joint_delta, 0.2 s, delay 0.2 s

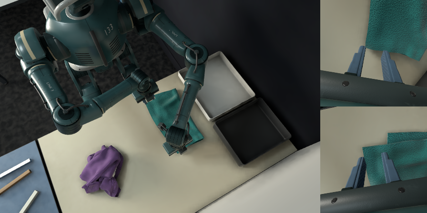R joints 91 -2 -104 104 -94 71 -76, 298 110 816, 0 11 -99, -4 99 11, 31. L joints 88 17 -100 66 88 -84 -128, 564 118 817, 1 11 -99, -6 99 11, 31. Torso joints 318. Base. Camera 747 -44 1807, -36 17 -92, 47 88 -2

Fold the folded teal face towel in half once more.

R496501495499495496505500 L495500500498497505498500 B500500500
